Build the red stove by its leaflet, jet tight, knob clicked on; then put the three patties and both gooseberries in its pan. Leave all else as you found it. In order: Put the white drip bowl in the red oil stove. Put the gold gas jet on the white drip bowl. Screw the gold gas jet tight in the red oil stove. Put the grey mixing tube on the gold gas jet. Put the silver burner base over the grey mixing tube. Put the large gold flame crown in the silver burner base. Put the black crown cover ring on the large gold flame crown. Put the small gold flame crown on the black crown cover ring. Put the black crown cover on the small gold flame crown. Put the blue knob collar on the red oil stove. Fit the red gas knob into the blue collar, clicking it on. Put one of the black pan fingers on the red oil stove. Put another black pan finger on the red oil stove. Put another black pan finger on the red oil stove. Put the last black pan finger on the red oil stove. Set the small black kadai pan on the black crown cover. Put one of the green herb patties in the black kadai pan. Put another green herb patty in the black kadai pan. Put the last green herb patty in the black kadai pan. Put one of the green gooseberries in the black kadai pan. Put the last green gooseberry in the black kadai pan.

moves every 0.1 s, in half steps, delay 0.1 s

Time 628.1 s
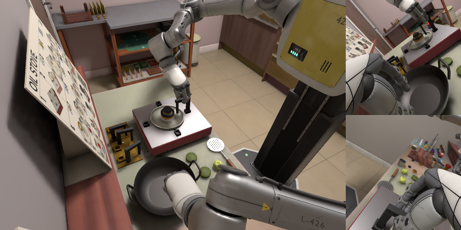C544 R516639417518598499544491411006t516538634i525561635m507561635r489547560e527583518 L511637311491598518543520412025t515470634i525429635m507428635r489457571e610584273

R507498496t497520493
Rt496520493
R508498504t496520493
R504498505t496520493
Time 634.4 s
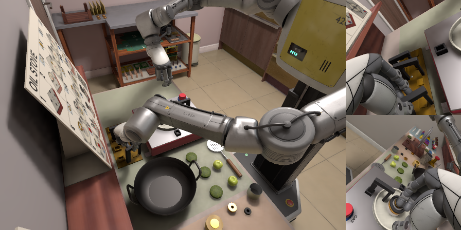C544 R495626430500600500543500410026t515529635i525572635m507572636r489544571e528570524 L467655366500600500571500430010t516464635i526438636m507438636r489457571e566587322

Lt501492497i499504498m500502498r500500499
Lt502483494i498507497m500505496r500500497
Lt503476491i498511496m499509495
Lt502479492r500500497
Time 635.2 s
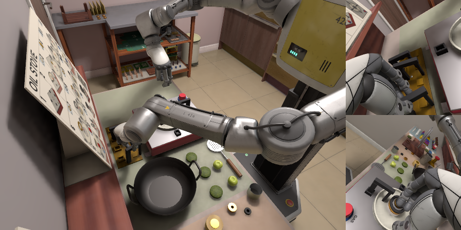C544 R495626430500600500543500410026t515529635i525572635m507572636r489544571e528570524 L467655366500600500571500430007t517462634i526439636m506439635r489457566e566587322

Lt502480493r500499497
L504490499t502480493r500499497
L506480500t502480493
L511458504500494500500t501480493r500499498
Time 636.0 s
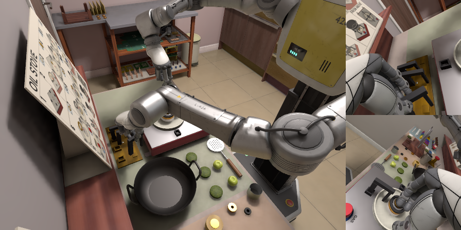C544 R495626430500600500543500410026t515529635i525572635m507572636r489544571e528570525 L471642369500600499580500439007t517462634i525439636m506439635r489454560e568583314

L563462541502446499500t501480493
L567476542502442499500t501480493m500509496
L567480542502442499500t501480493
L567482542500442500500t501480493
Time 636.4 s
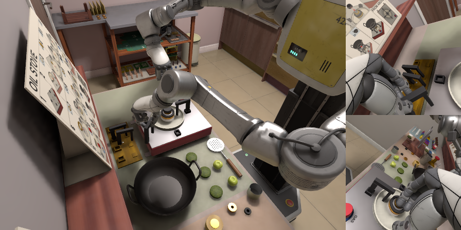C544 R495626430500600500543500410026t515529635i525572635m507572636r489544571e528570525 L484634377500600500597500474007t517462634i525439636m506439635r489453560e573587308

L567484542500440500500t501480492e493530538
L569484544499440498500t501480492
L569484544500442497500t501480492e480518557
L561492540500448497500t501480493e475500550
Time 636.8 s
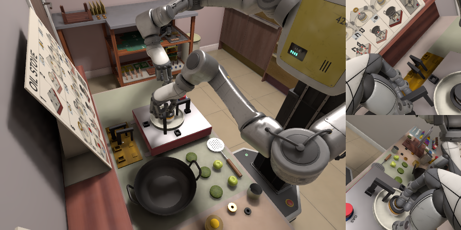C544 R495626430500600500543500410026t515529635i525572635m507572636r489544571e528570524 L500630387499600501597501523007t517462634i525439636m507438635r489453560e572595317

L551504533497456497500t500481493e475490542
L535516520497472497500t500481493e481488530
L519522510497486497500t500480493e490490513
L507516502t500480493e494492505
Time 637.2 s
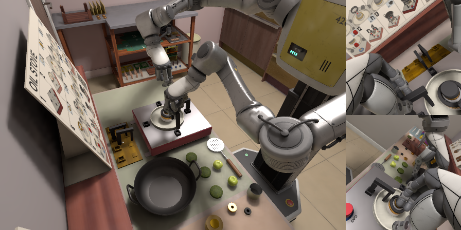C544 R495626430500600500543500410026t515529635i525572635m507572636r489544571e528571524 L507632391499600500590501543007t517462634i525439636m507439635r489453560e569594322

Lt500480493e497496503
Lt500480493
Lt500480492
Lt500480492
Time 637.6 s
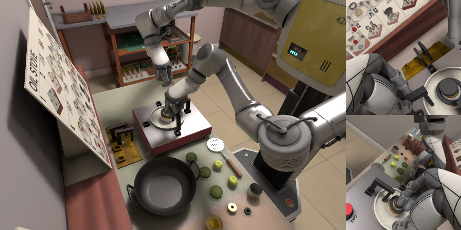C544 R495626430500600500543500410026t515529635i525572635m507572636r489544571e528570524 L507634391500600499590501544007t517462634i525439636m507439635r489453560e569593323

Lt500480492
Lt500481493
L502500499t500481493
Lt500481493
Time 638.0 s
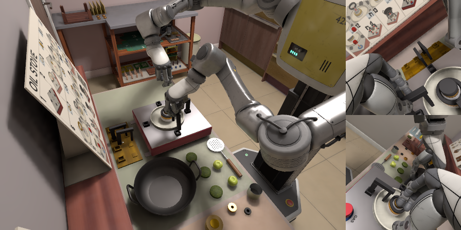C544 R495626430500600500543500410026t515529635i525572635m507572636r489544571e528570524 L507634391500600499590500544007t517462634i525439636m507439635r489453560e569593323

Lt500481493
Lt500481493
Lt500481493
L504498499503500500500t500481493
L505502496505500503500t500481493
L506506495508500506500t500481493
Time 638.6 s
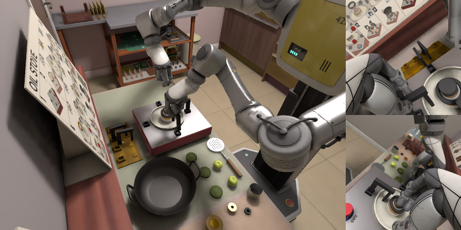C544 R495626430500600500543500410026t515529635i525572635m507572636r489544571e528570524 L507635391499600501590500544007t517462634i525439636m507439635r489453560e570594322

L506508495509498508500t500481493
L505510496511498507500t500481493
L503506495508500506500t499481493
L503504497t499481493
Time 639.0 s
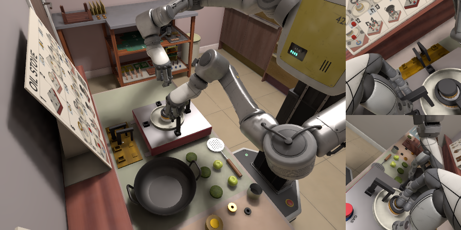C544 R495626430500600500543500410026t515529635i525572635m507572636r489544571e528570524 L508637391495600507589501545007t517462634i525439636m507439635r489453560e572597319

Lt499481493
L503502500t499481493
Lt499481493
L504502499t499481493
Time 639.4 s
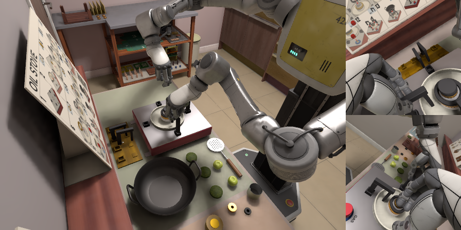C544 R495626430500600500543500410026t515529635i525572635m507572636r489544571e528570524 L508638391494600508589502545007t517462634i525439636m507439635r489453560e573598318

L504502499t499481493
L503506500t499481493
L502508499t499481493
L502508499t499481493e498498501
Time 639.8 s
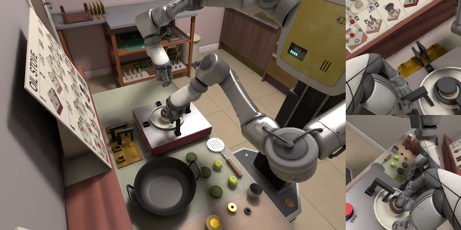C544 R495626430500600500543500410026t515529635i525572635m507572636r489544571e528570524 L508639391494600508590502545007t517462634i525439636m507439635r489453560e574599318

L503506497t499481493e498498501
L504502499t499481493e498500501
L503502500t499481493e500502503
L503500500t499481493e500500503
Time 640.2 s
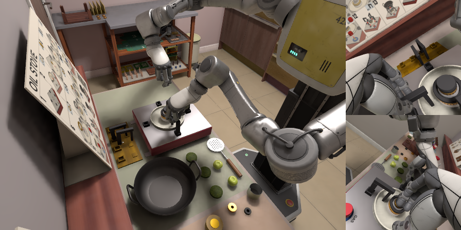C544 R495626430500600500543500410026t515529635i525572635m507572636r489544571e528571524 L508641391494600508589502545007t517462634i525439636m507439635r489453560e574599318

L503500500t499481493e498500501
Lt499481493
Lt499481493
Lt499481493
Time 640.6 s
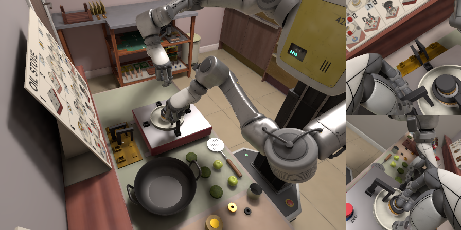C544 R495626430500600500543500410026t515529635i525572635m507572636r489544571e528571524 L508641391494600508590502545007t517462634i525439636m507439635r489453560e574599318

Rt500502500m500499500 Lt499482494
R498500491i500499500 L503500497t499491497i499505498m500504498
R488504479t501507498i500497499m500497499r500500499 Lt500500499i500499500m500499500
R469512461t500502500i500498500m500498500r500499500 Lt500501500
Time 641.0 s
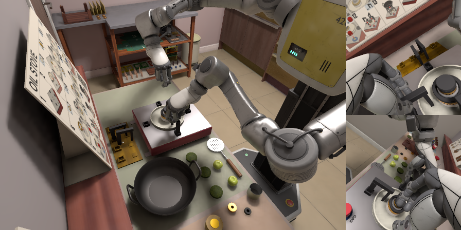C544 R494626429500600500543500410024t515531635i525571635m507571635r489544571e528571524 L508641391494600508590502545008t516462634i526439636m507438635r489453560e574599318

R454520442500502500500t500504499m500498499r500499500 Li500499500m500499500
R443524430t501509497i499496499m500496498r500500498 L502492499i500499500m500499500
R441524424t500499500i500499500m500499500r500501500e456534411 L502480499t500501500i500498500m500498500
R440524423500502503500e458526407 L502468487500508500500t499505500i500495500m500495500r500501501
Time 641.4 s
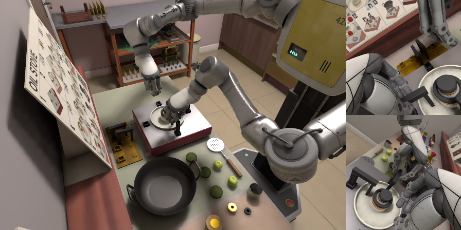C544 R483631417501600500542499409012t517539632i525568635m507567634r489543570e521579512 L507641390494600508590502545011t516464634i526437636m507436635r489453560e574599318

R438524421 L504460468498520501500t499508500i500491500m500492500r500502505
R438526421r500500501 L503468442498536504500t499506500i500493500r500501506
R438524421500502503500 L501484418497552505500t500502500r500501506
R440524423 L501496402497560505500r500501506e566454383
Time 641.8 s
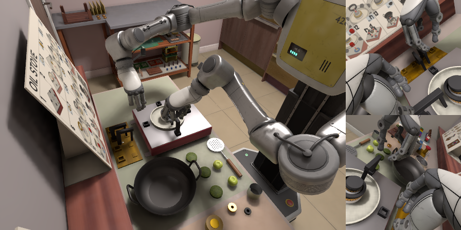C544 R469637401501600500542499409019t516533634i525569635m507568635r489544571e512584492 L507634382494600508596504527026t515471634i526429636m507429635r489455565e576594309

R441522427 L502500401497562505500e571448389
R454520442 L502502401498564507500r500501503e572442402
R468512462 L502504401500566506500
R483504480 L501502399501566507500
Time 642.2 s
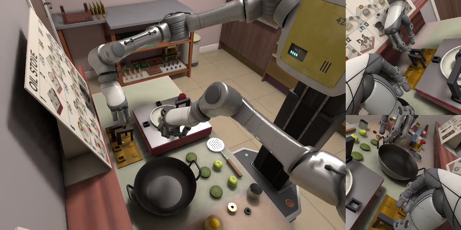C544 R457642388501600500541500409019t516533634i525569635m507568635r489544571e507585470 L506635361493599507598508481026t515470634i526428636m507428635r489456571e590583286

R496500493500502503500 L501502399501564507500
L500500411502556506500
R501498502 L499498430502542506500
L496498440501534504500e483408504
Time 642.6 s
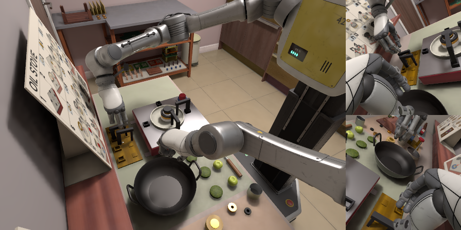C544 R455642386500600500540500408019t516533634i525569635m507568635r489544571e507585466 L506636342493599511580512441026t515470634i526428636m507428635r489457571e599564274

L497500444500530503500e487458506
L498498439500536503500e504536499
L503502432501546504500e516590497
L504502421504554505500e501588510
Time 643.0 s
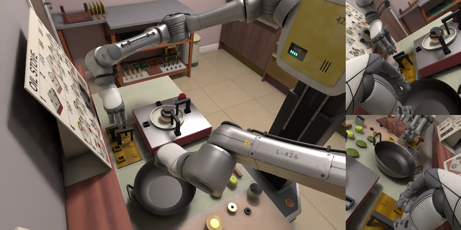C544 R455642386500600500540500408019t516533634i525569635m507568635r489544571e507585465 L505636329493599513562515423026t515470634i526428636m507428635r489457571e599556273

L503502414504558505500
L502502419504556502500
L502502438503544500500
L503502461501528502500
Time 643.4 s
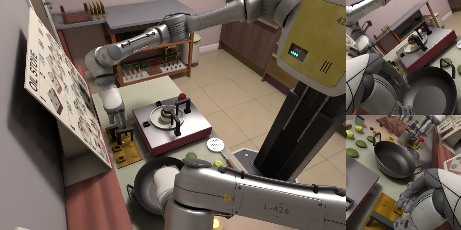C544 R455642386500600500540500408019t516533634i525569635m507568635r489544571e507585465 L504637312495598519528520406026t515470634i526428636m507428635r489457571e596570277

L504500483500514500500
hold
hold
hold
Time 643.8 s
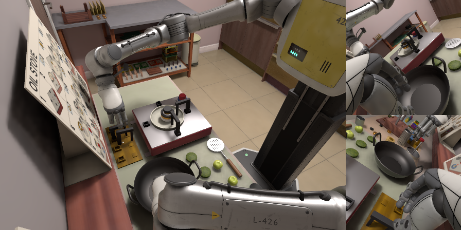C544 R455642386500600500540500408019t516533634i525569635m507568635r489544571e507585466 L504637309496598520519520404026t515470634i526428636m507428635r489457571e592572281

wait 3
L504498502
hold
hold
R503518500
R503538500
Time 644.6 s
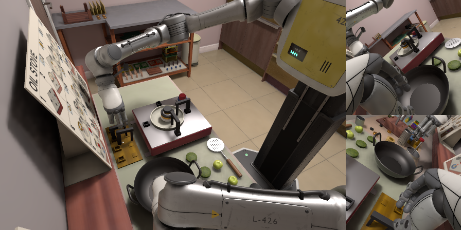C544 R455642386500600500540500408019t516533634i525569635m507568635r489544571e507585466 L504637309497598520519520404026t515470634i526428636m507428635r489457571e592572281

R504552502
R501550502
R503538500
R504522502
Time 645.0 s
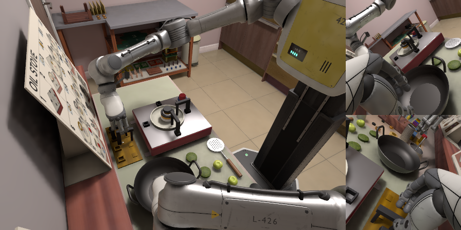C544 R455652386500600500540500409019t516533634i525569635m507568635r489544571e508589463 L504637309497598520519520404026t515470634i526428636m507428635r489457571e592572281

hold
hold
hold
R503498500
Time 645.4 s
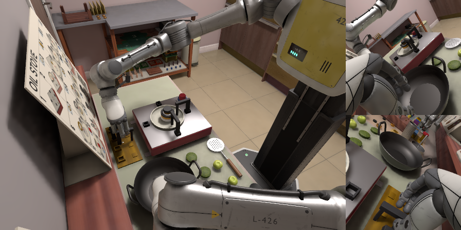C544 R455655386500600500540500409019t516533634i525569635m507568635r489544571e509591462 L504637309497598520519520404026t515470634i526428636m507428635r489457571e592572281

Rt500501500i500499500m500499500
Rt501504500i500495500m500496500
hold
Rt501503500i500495500m500495500
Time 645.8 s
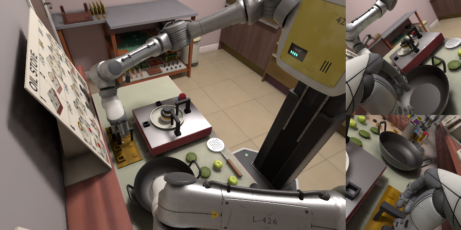C544 R455655386500600500540500408016t516534634i525567635m507567635r489544571e509591462 L504637309497598520519520404026t515470634i526428636m507428635r489457571e592572281

Rt500503500i500495500m500495500
Rt500503500i500495500m500495500
Rt500499500i500498500m500499500
Rt501508497i499497498m500497498r500500499
